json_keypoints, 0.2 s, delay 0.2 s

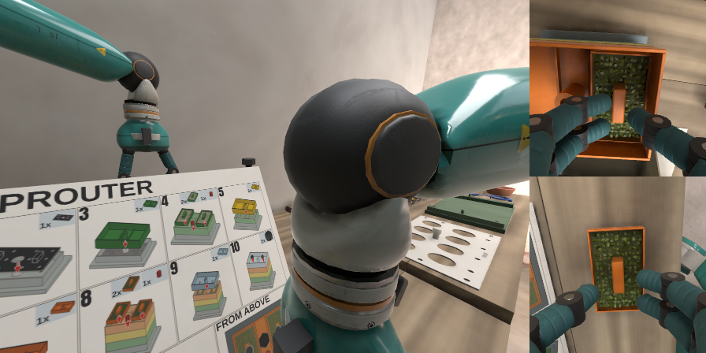R 301 -39 73, 0 -1 -100, -83 -56 1, 31, tips 0 -25 146, 12 23 147, -12 23 147. L 560 270 205, -1 1 -100, 66 -75 -2, 13, tips 0 17 145, 12 -13 146, -12 -13 146. Base. Camera 201 4 313, 98 5 -20, 5 -100 0
{"right": {"points": [301.7, -38.1, 193.1, 322.3, -24.5, 72.9, 280.1, -52.9, 73.2], "thumb": [0.0, -24.6, 145.8], "index": [11.5, 23.4, 146.5], "middle": [-11.5, 23.3, 146.6]}, "left": {"points": [561.2, 268.4, 325.2, 571.4, 257.7, 204.9, 549.5, 282.6, 205.4], "thumb": [0.0, 16.9, 144.7], "index": [11.5, -13.3, 146.5], "middle": [-11.5, -13.4, 146.3]}, "base": [0.0, 0.0, 0.000]}

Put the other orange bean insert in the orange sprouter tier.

{"right": {"points": [301.5, -38.7, 165.6, 316.9, -28.2, 45.6, 286.0, -49.2, 45.7], "thumb": [0.0, -16.3, 145.8], "index": [11.5, 16.7, 146.5], "middle": [-11.5, 16.7, 146.6]}, "left": {"points": [553.6, 269.9, 401.4, 564.6, 257.4, 281.3, 541.5, 283.7, 281.5], "thumb": [0.0, 16.3, 144.9], "index": [11.5, -15.2, 146.5], "middle": [-11.5, -14.5, 146.3]}}
